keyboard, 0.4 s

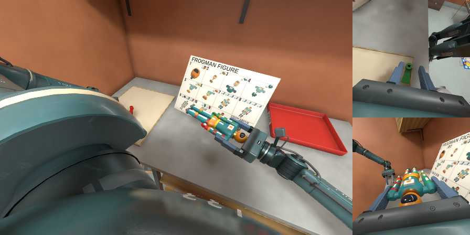R 179 370 324, -75 -6 66, 66 -1 75, 102. L -215 467 388, 63 72 -31, -43 -1 -90, 39. Base. Head 47 44. Camera 526, 0 69 72, 100 0 0

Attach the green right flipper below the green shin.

R> x10 L> d10 s4 i10 j22
